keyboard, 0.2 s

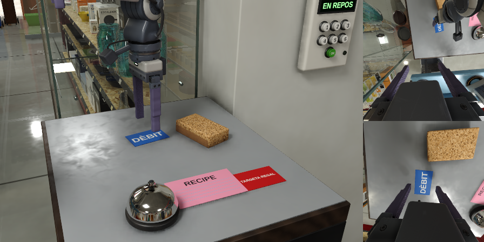R -74 325 704, 0 100 0, 52 0 -85, 67. L -250 81 749, 0 100 0, 39 0 -92, 80. Camera 370, 0 42 91, 100 0 0

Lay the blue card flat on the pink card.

-
